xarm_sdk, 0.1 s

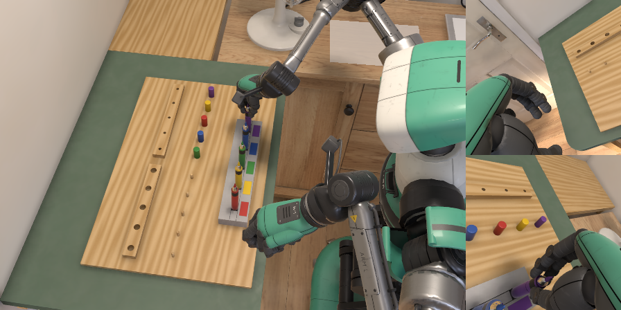R 486 -200 115, 1 0 -100, 63 -77 0, 8, tips 15 35 124, 25 57 126, 6 57 125, -10 40 61, -21 40 55. L 381 249 279, 0 -1 -100, -99 -15 1, 42, tips 15 -18 124, 23 -75 125, 6 -75 125, -10 -40 66, -21 -39 59. Base. Camera 387 698 1121, 9 -59 -80, -99 -15 0
right.set_servo_cartesian([486.4, -200.0, 115.4, 180.0, -0.4, 39.3])
right.set_gripper_position(67)
right.move_thumb(14.6, 34.8, 124.4)
right.move_index(24.7, 57.4, 125.9)
right.move_middle(6.2, 57.2, 125.0)
right.move_ring(-10.1, 40.1, 61.1)
right.move_little(-20.9, 39.8, 55.1)
left.set_servo_cartesian([380.7, 248.7, 279.2, 179.7, -0.5, -81.5])
left.set_gripper_position(370)
left.move_thumb(15.1, -18.1, 124.3)
left.move_index(23.4, -74.8, 125.5)
left.move_middle(6.3, -75.0, 125.2)
left.move_ring(-10.3, -40.2, 66.3)
left.move_little(-21.3, -39.5, 59.1)
base.move(0.0, 0.0, 0.0)

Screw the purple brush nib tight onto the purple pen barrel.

right.set_servo_cartesian([485.6, -200.2, 116.0, 180.1, 0.0, 13.3])
right.set_gripper_position(0)
right.move_thumb(17.6, 55.5, 116.5)
right.move_index(22.1, 45.9, 122.1)
right.move_middle(5.9, 49.5, 121.3)
right.move_ring(-10.1, 40.1, 58.9)
right.move_little(-20.9, 39.8, 53.1)
left.set_servo_cartesian([380.7, 248.5, 279.5, 179.7, -0.5, -81.5])
left.move_thumb(15.2, -17.3, 123.9)
left.move_index(23.4, -74.9, 125.4)
left.move_middle(6.2, -75.0, 125.1)
left.move_ring(-10.3, -40.3, 66.4)
left.move_little(-21.0, -39.5, 59.1)
base.move(0.0, -0.1, 0.0)
